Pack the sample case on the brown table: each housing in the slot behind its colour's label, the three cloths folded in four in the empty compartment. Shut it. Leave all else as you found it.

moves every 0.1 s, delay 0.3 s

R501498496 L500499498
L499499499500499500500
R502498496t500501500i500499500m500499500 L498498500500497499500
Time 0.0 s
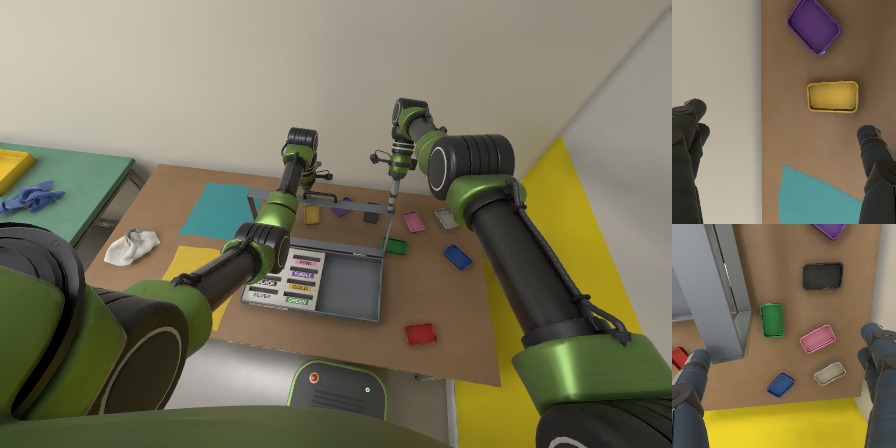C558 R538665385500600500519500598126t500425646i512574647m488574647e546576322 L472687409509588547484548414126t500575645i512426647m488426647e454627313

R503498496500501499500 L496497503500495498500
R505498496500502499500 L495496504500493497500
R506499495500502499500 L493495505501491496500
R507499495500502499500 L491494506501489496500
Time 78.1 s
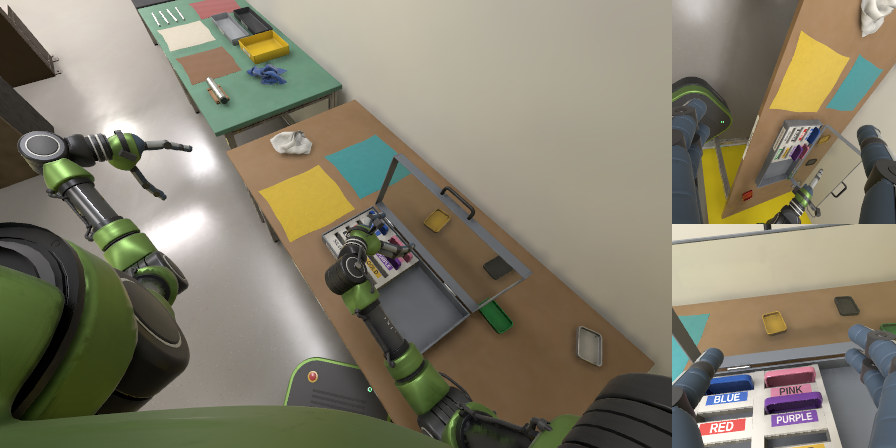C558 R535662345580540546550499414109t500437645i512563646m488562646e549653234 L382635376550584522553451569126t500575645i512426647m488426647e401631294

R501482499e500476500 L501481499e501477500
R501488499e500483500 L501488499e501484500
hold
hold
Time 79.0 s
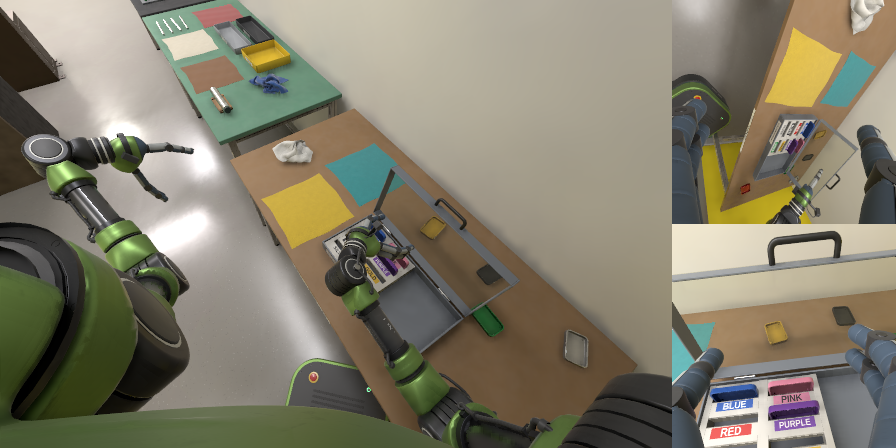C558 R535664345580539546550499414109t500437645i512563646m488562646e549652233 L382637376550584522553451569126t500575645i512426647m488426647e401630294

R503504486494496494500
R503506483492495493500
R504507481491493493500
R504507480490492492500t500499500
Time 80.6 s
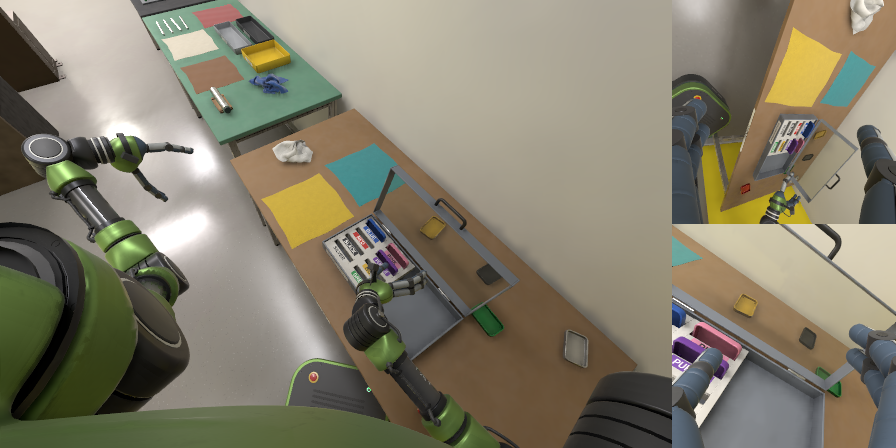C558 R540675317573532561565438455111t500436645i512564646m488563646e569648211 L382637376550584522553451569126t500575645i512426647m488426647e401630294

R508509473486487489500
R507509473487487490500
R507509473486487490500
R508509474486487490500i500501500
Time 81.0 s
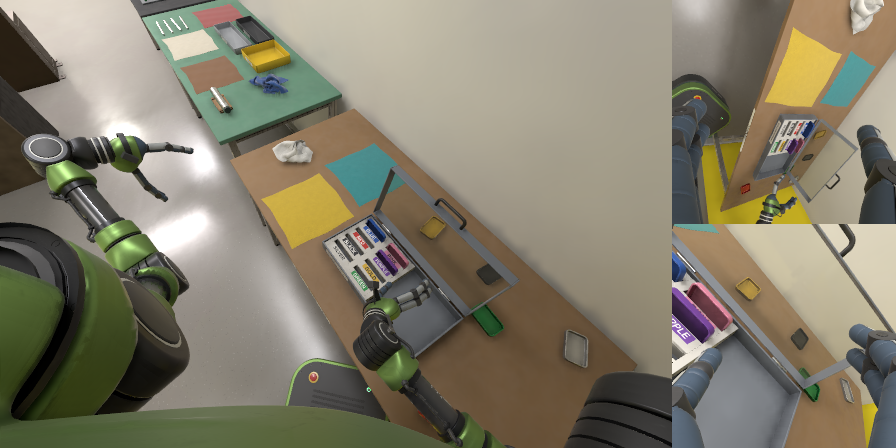C558 R542678309568533566561425475111t500435645i512564646m488564646e575645206 L382637376550584522553451569126t500575645i512426647m488426647e401630294

R508509474486487490500
R508509474486487491500
R508508475486486491500
R508508475486486491500t500499500m500501500
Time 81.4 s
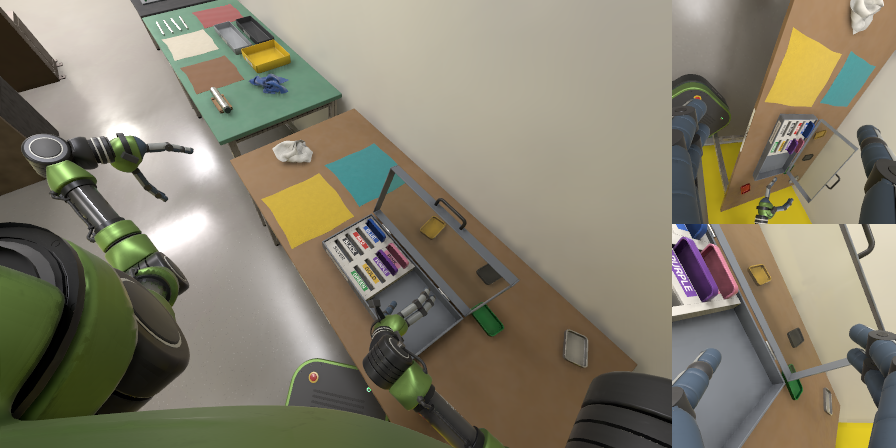C558 R545682299560537571552414501112t500435645i512564646m488564646e584641201 L382637376550584522553451569126t500575645i512426647m488426647e401630294

R508508475486486491500
R508509475486486491500
R508509475486486492500
R508509475486486492500i500501500
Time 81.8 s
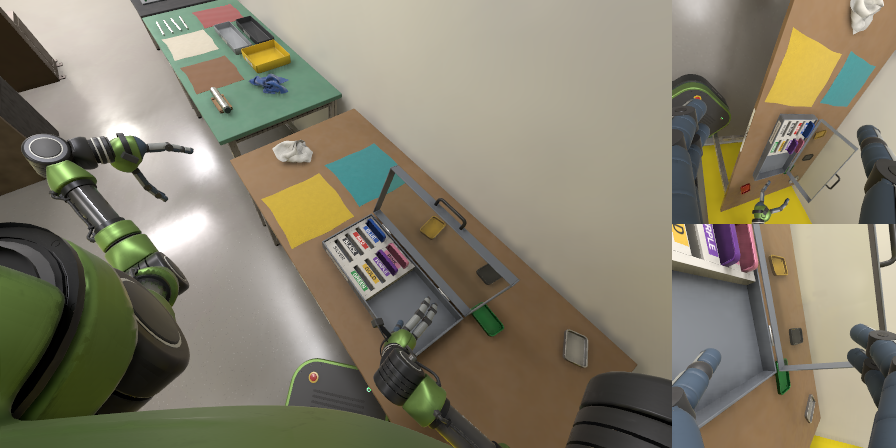C558 R547684292552542574541411521113t500434645i512564646m488564646e589637198 L382637376550584522553451569126t500575645i512426647m488426647e401630294

R508509475486486492500
R508510476486486492500
R509510475486486492500
R508510476486486493500m500501500
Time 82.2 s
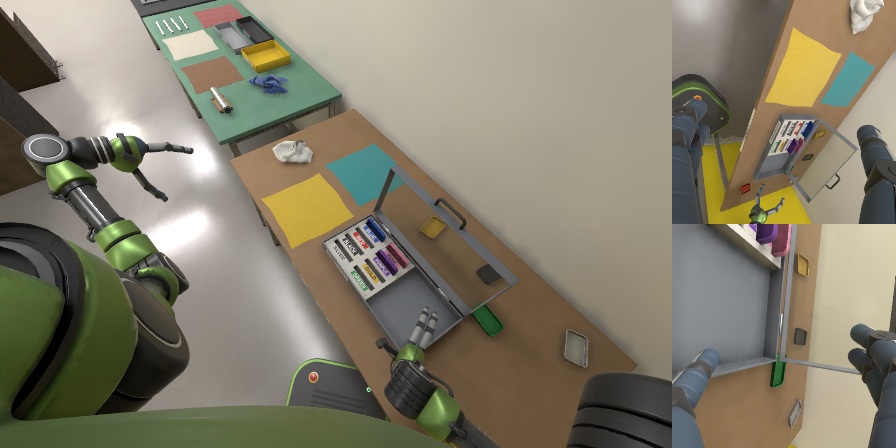C558 R549688283544550575526413542114t500434645i512565646m488565646e595633195 L382637376550584522553451569126t500575645i512426647m488426647e401630294

R508510475486485493500
R508510476486485493500
R508510476486485493500
R508511476486485493500t500499500i500501500
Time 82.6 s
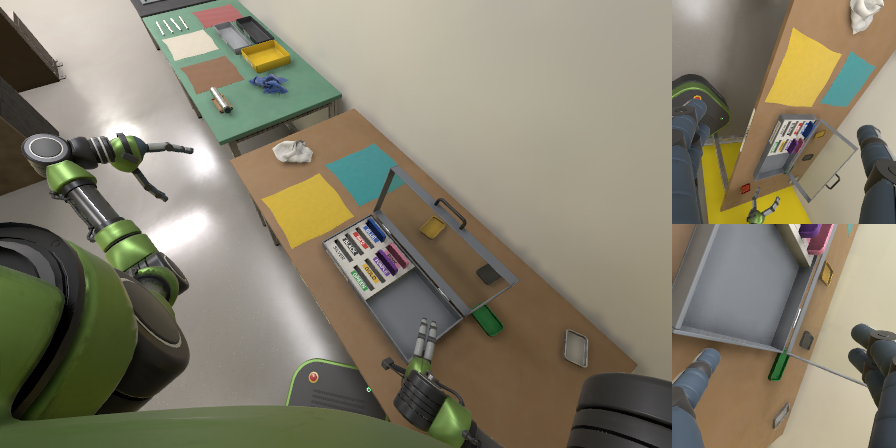C558 R552692275536559572509421560115t500434645i512565646m488565646e600629193 L382637376550584522553451569126t500575645i512426647m488426647e401630294

R508511476486485493500
R508512476486485493500
R508512476486485494500
R507512476485485494500
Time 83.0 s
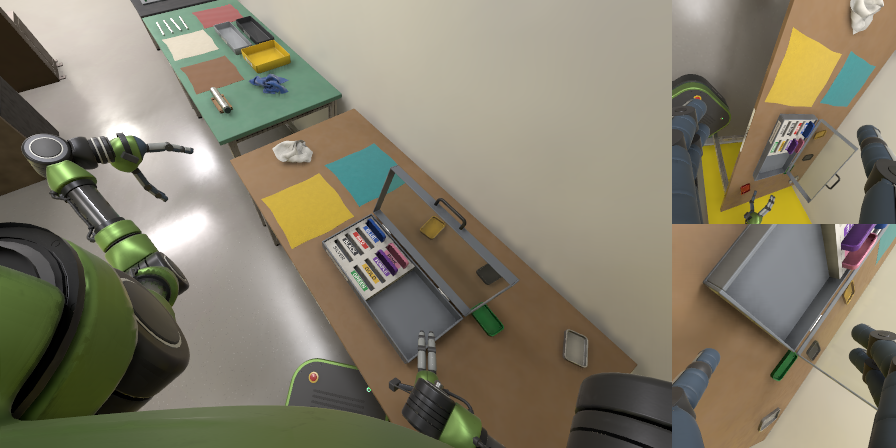C558 R554696267528568568490432573116t500433645i512566646m488566646e604625192 L382637376550584522553451569126t500575645i512426647m488426647e401630295

R507512477485485494500
R507513477485485494500
R507514477486486495500
R507514478486486495500
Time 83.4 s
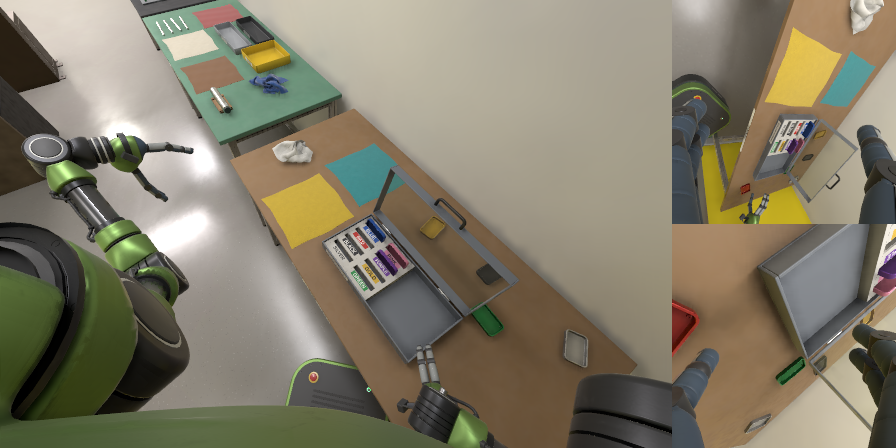C558 R557700258522577559470447580116t500432645i512566646m488566646e607623193 L382637376550584522553451569126t500575645i512426647m488426647e400630294

R507514478486486496500
R507514479486486496500
R507514480486486496500
R506513481487487497500
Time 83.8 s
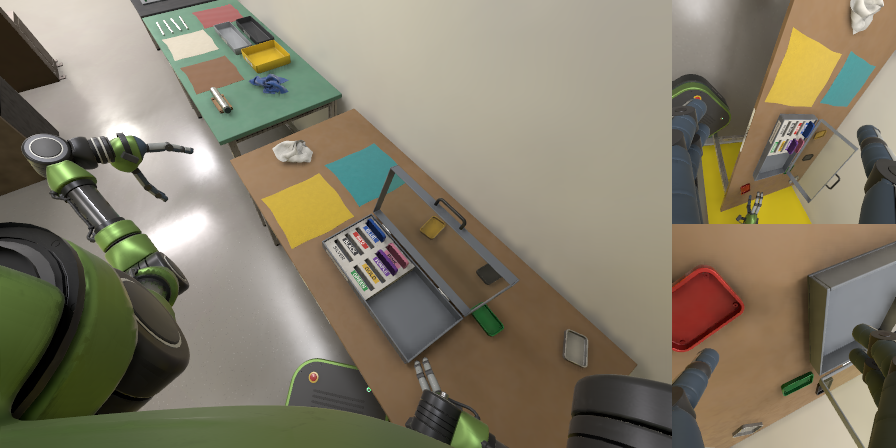C558 R559705250518586549453464581116t500432645i512566646m488566646e610622195 L382637376550584522553451569126t500575645i512426647m488426647e401630294

R505513482488488497500
R505512483489489497500
R505511485489490498500
R506509485490491498500
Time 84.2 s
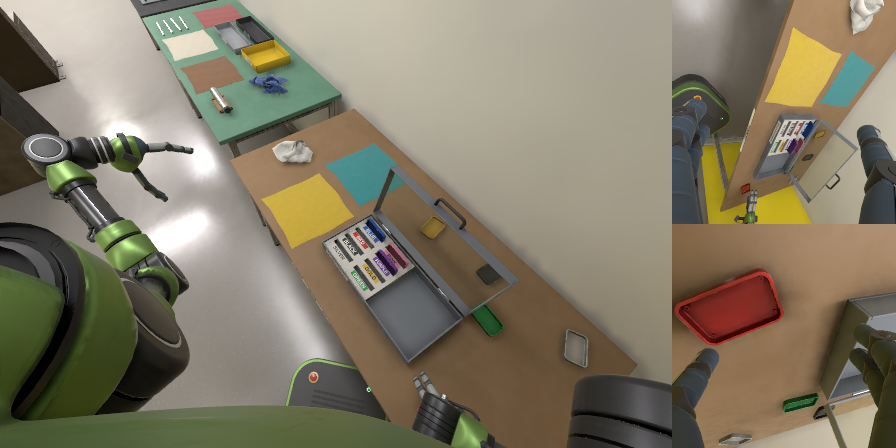C558 R561711243514592536438480576116t500432645i512566646m488566646e610622195 L382637376550584522553451569126t500575645i512426647m488426647e400630295

R505507487492492498500
R504506488493493498500
R503505491494495499500
R503504493495496499500
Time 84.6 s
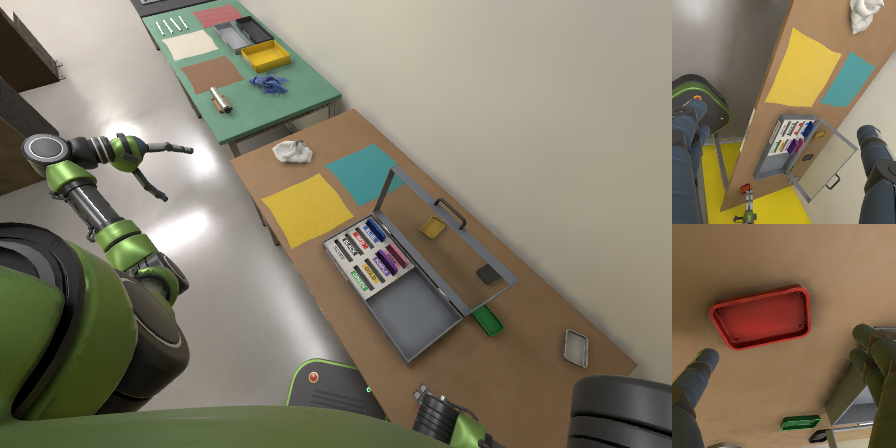C558 R563714238513596526429491570116t500432645i512566646m488566646e610622196 L382637376550584522553451569126t500575645i512426647m488426647e401630294

hold
R501501497
hold
hold
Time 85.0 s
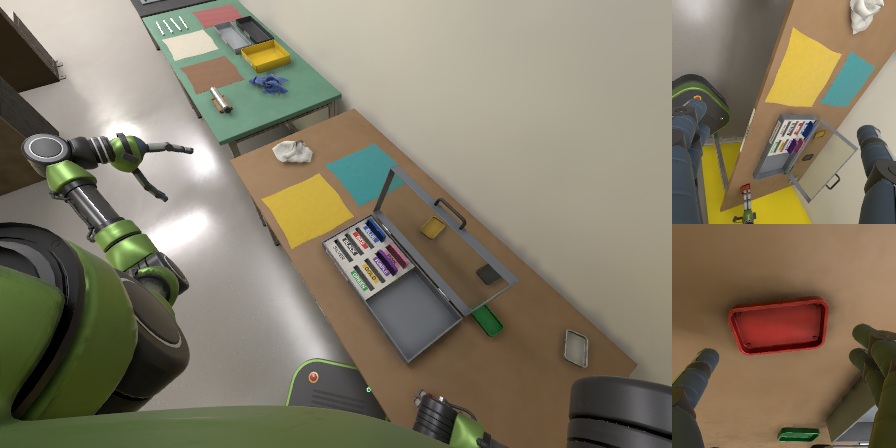C558 R564716235513597520424497565116t500432645i512566646m488566646e611623199 L382637376550584522553451569126t500575645i512426647m488426647e400630294

hold
hold
hold
R499500499
hold
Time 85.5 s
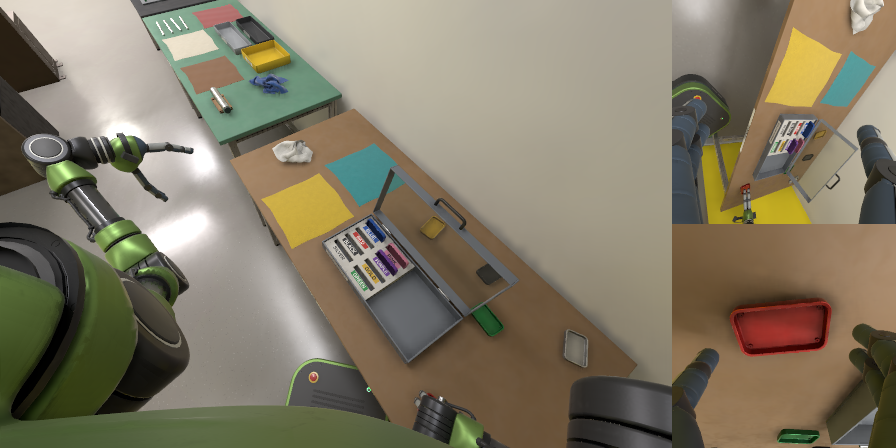C558 R564716235514597520424498565116t500432645i512566646m488566646e611623199 L382637376550584522553451569126t500575645i512426647m488426647e400630294

hold
hold
R500504499
R500507498
R500510498501501500500
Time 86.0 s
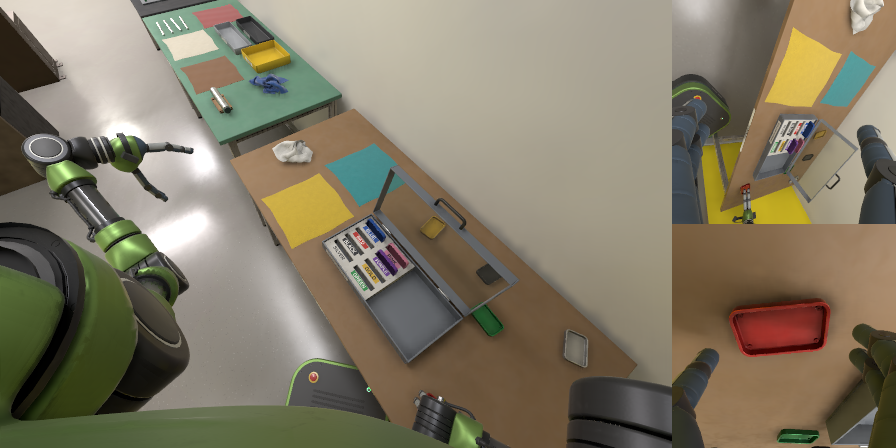C558 R564716235514597520424498565116t500432645i512566646m488566646e611623200 L382637376550584522553451569126t500575645i512426647m488426647e400630294

R500511498
R500512498
R500513498
R500512498
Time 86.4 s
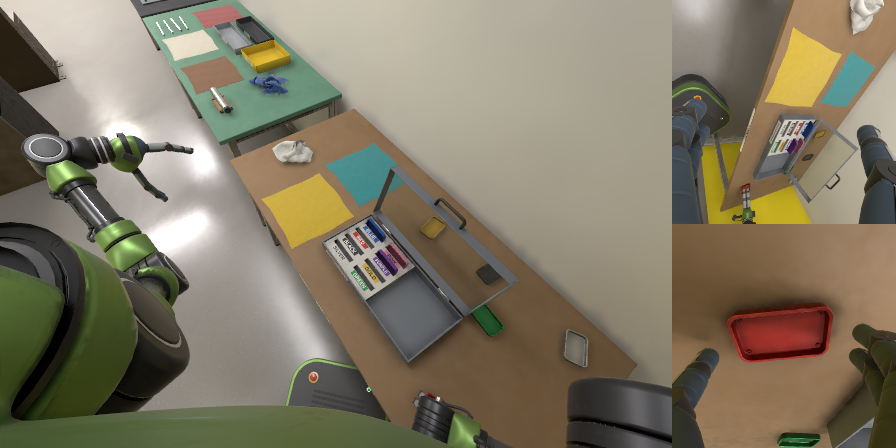C558 R564720235514597520424497565116t500432645i512566646m488566646e612624203 L382637376550584522553451569126t500575645i512426647m488426647e401630295

R500510498
hold
hold
hold
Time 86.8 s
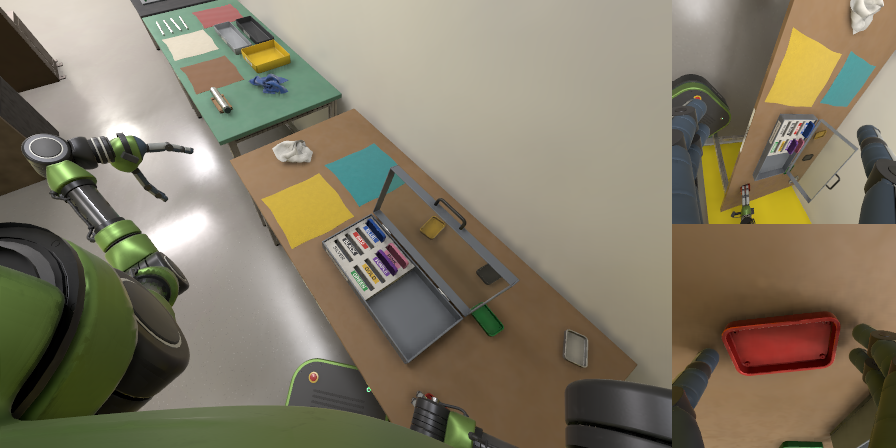C558 R564723234514597520424497565116t500432645i512566646m488566646e611625205 L382637376550584522553451569126t500575645i512426647m488426647e400630294

hold
Rt500509500i500491500m500491500
Rt500513500i500487500m500487500
Rt500512500i500487500m500488500
Rt500502500i500498500m500498500
Rt500504501i500497501m500498501
